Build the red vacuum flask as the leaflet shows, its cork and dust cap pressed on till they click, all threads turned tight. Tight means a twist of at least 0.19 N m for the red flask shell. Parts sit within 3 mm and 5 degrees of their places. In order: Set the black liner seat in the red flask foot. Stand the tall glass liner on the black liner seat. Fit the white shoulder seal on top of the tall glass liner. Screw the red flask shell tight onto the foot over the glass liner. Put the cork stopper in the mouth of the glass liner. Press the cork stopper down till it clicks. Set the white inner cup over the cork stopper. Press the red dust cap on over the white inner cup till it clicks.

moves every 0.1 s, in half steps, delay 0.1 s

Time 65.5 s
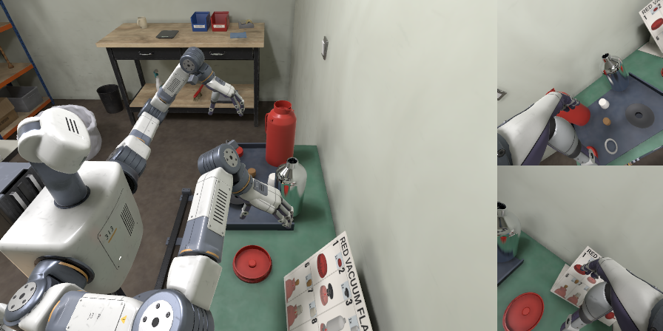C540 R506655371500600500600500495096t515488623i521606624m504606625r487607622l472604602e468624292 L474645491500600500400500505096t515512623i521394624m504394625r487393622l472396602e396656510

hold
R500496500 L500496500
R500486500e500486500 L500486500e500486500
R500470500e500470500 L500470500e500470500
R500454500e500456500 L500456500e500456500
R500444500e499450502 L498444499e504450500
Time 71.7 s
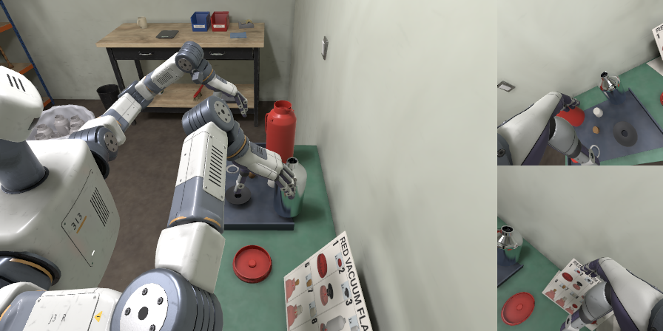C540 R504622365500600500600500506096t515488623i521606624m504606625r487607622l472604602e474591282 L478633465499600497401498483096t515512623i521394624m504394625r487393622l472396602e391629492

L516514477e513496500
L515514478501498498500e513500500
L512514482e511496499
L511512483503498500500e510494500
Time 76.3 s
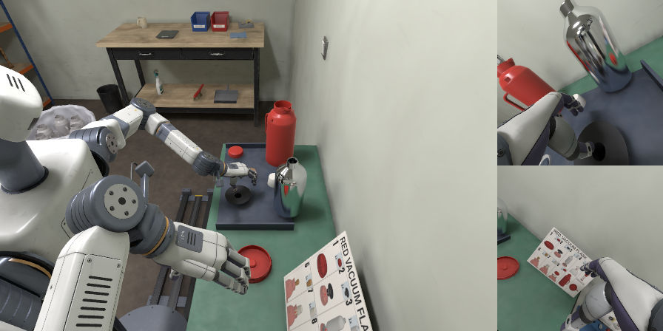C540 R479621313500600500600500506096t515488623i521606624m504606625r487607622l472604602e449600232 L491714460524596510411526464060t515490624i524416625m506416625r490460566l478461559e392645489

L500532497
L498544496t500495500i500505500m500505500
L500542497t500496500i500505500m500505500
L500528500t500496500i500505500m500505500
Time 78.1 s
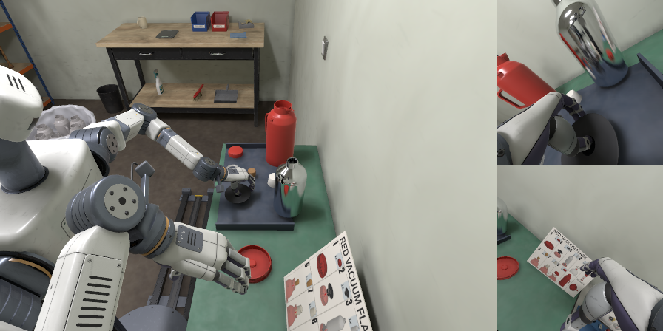C540 R479621313500600500600500506096t515488623i521606624m504606625r487607622l472604602e449600233 L491720459524596510411526464035t515480625i524429625m506430625r490460560l479460554e392649488

hold
hold
L502486481499500504500r500499499l500499499
L506470461497500507500
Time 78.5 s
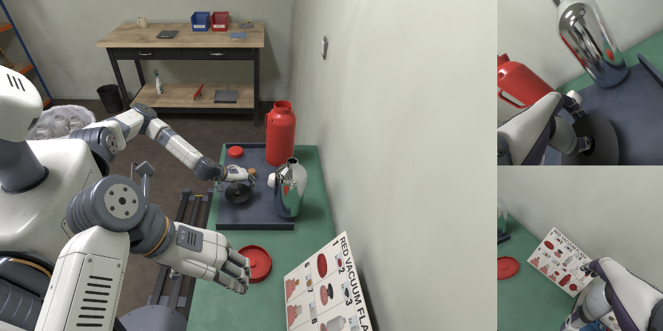C540 R479621313500600500600500506096t515488623i521606624m504606625r487607622l472604602e449600233 L491720459524597510411526464035t515480625i524429625m506430625r490459557l478459552e392649488

L511462429494500513500
L515464407492500519500r499499499l500499499
L519466393491502521500
L523468391493502518500e573566456
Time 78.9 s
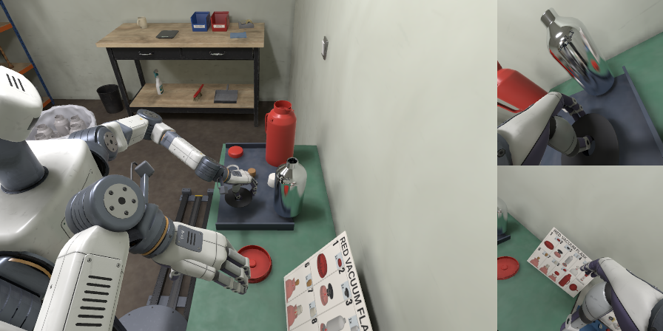C540 R479621313500600500600500505096t515488623i521606624m504606625r487607622l472604602e449600233 L493713445514599506409516463035t515480625i524429625m506430625r490458556l478458551e397655485

L522472389494502513500
L522478389
L520490388500502500500
L522500387503502493500
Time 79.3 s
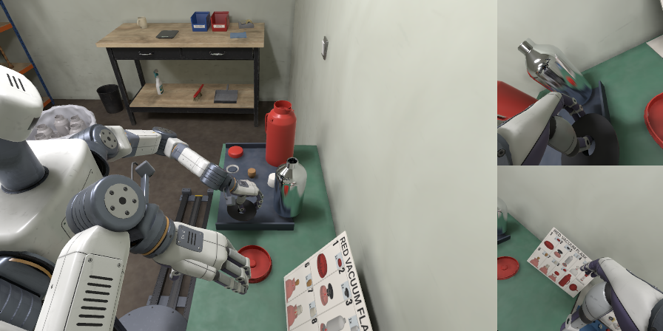C540 R479621313500600500600500505096t515488623i521606624m504606625r487607622l472604602e449600233 L497708423507600503407508463035t515480625i524429625m506430625r490458556l478458551e411668476

L523512385504502488500e559560419
L523520388506500487500e555554416
L522526389505500484500e547550412
L521528394505500484500e537546415
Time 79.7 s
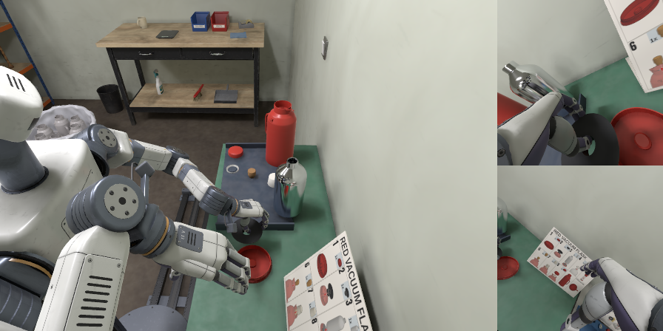C540 R479621313500600500600500505096t515488623i521606624m504606625r487607622l472604602e449600233 L502711401515599506408516465035t515480625i524429625m506430625r490458556l478458551e423680460

L517526411505502484500e527534427
L514520432504502488500
L507512462503500493500
hold
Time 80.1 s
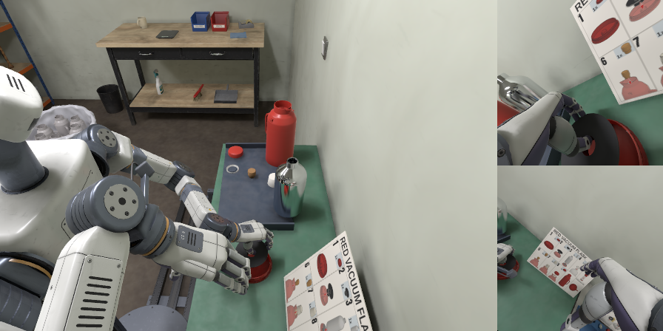C540 R479621313500600500600500506096t515488623i521606624m504606625r487607622l472604602e449600233 L505715385524597509409525466035t515480625i524429625m506430625r490458556l478458551e429687445

hold
hold
hold
L500516503496500502500
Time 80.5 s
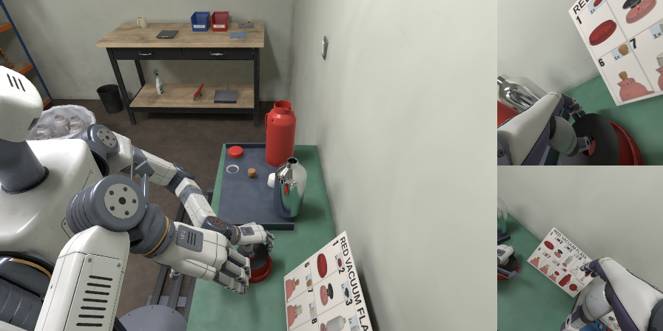C540 R479621313500600500600500506096t515488623i521606624m504606625r487607622l472604602e449600233 L505716384525596510410526466035t515480625i524429625m506430625r490458556l478458551e430688443

L500530503493500505500
L499536504
L500530503
L500526500
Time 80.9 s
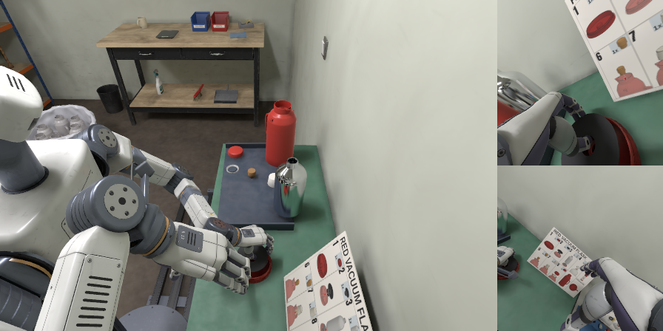C540 R479621313500600500600500506096t515488623i521606624m504606625r487607622l472604602e449600233 L505721385523597507409523465035t515480625i524429625m506430625r490458556l478458551e428689444

L500520500
L500512500
hold
hold
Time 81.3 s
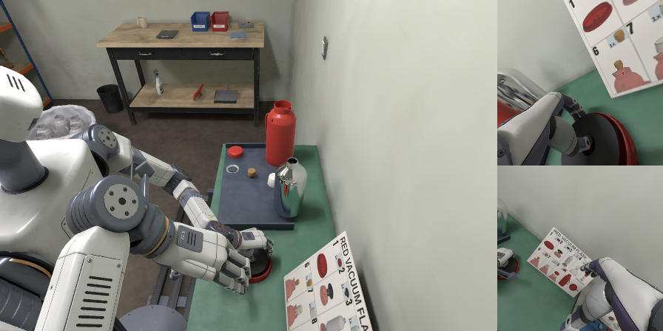C540 R479621313500600500600500505096t515488623i521606624m504606625r487607622l472604602e449600233 L505724385523597507409523465035t515480625i524429625m506430625r490458556l478458551e427689443

hold
L500500500500502500500t500494499i500503500m500502500
Lt500501500i500501500m500501500
Lt500502500i500498500m500498500
L498494499500498500500t500504500i500496500m500496500
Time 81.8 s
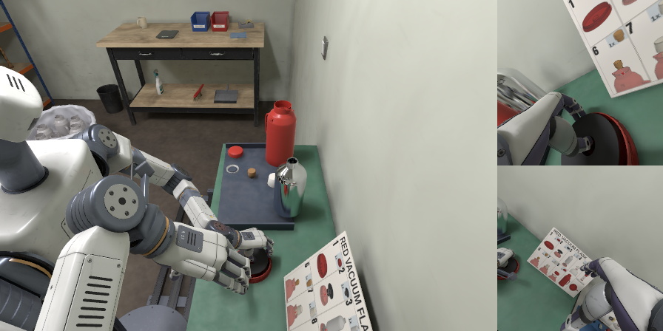C540 R479621313500600500600500506096t515488623i521606624m504606625r487607622l472604602e449600233 L505724385523597507409523466038t515482625i524429626m506429625r490458556l478458551e426689444

L500468500499498502500t500509500i500489500m500489500r500501502l500501501e513490503
L503436502499500504500t500515500i500483500m500483500r501503503l501502505
L516410518497500510500t500511500i500487500m500487500r500501506l500501503
L526402531496500517500r500500504l501501505
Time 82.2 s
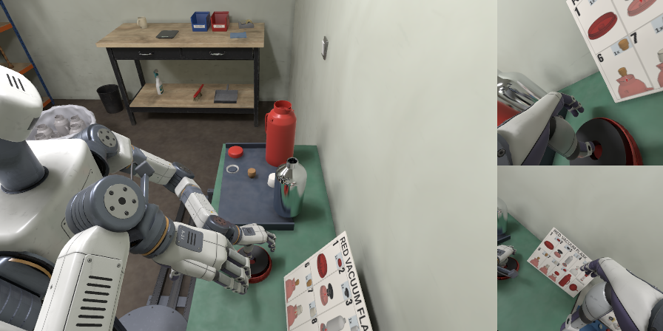C540 R479621313500600500600500506096t515488623i521606624m504606625r487607622l472604602e449600233 L506716385521598506409522465064t515493625i524414626m506415625r490460559l478459554e429688444

L536398539494500521500r500500503l500500503e552454516
L542398541493502522500r500500502l500500502
L543396542494502521500r500500502l500500502
L543398542495502519500r500500502
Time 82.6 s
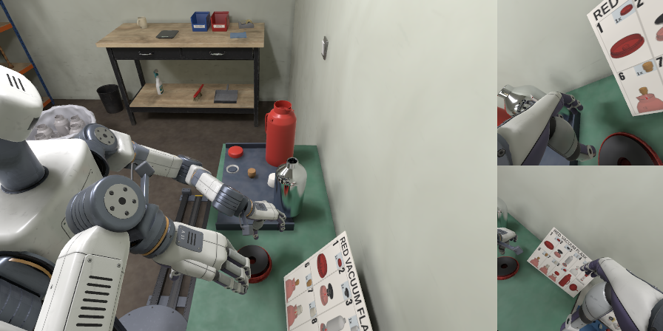C540 R479621313500600500600500506096t515488623i521606624m504606625r487607622l472604602e449600233 L512697393507600502407508465070t515496625i524411626m506411625r490460563l478460557e438680447

L543398542497500513500r500500502
L542400544498500506500r500500502l501501501
L541404548
L540408555500502500500
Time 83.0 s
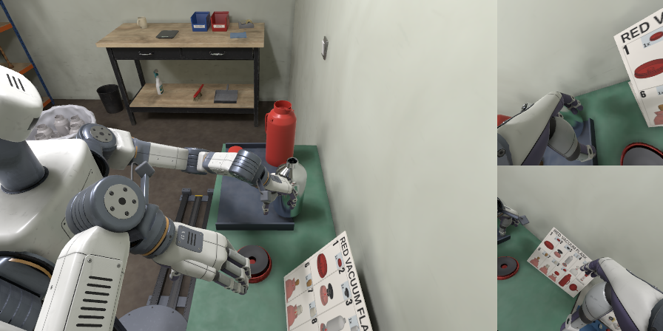C540 R479621313500600500600500505096t515488623i521606624m504606625r487607622l472604602e449600232 L520677401500600500406500465070t515496625i524411626m506411625r490460566l479460559e447670447

L539414567t500499500e523442526
L537424576
L534438589
L532454597
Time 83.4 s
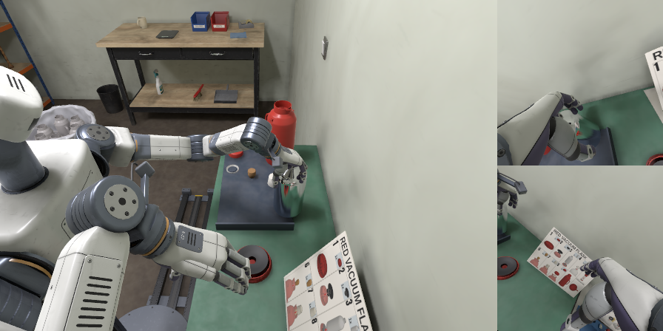C540 R479621313500600500600500505096t515488623i521606624m504606625r487607622l472604602e449600233 L528661414500600500406499466070t515496625i524411626m506411625r490460566l479461559e452659452

L526474605
L522488607501502498500
L516502595
L511508573
